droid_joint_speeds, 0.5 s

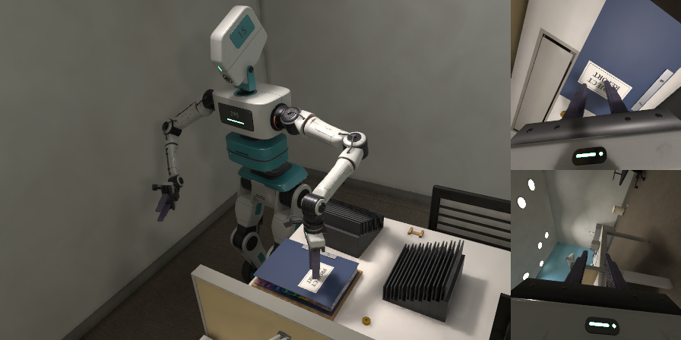R joints 33 56 -84 95 74 38 67, 523 -156 849, 80 60 0, 4 -5 -100, 40. L joints 60 85 -73 84 -93 71 -43, 407 584 849, 9 4 -99, -67 -74 -9, 42. Torso joints 370. Base. Camera 1268 1259 1891, -60 -63 -50, -68 73 -11

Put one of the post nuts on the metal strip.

[0.00, 0.00, 0.00, 0.00, 0.00, 0.00, 0.00, 0.69, -0.10, 0.03, 0.01, -0.17, -0.14, -0.42, 0.93, 0.67, 0.000, 0.000, 0.000, 0.000]
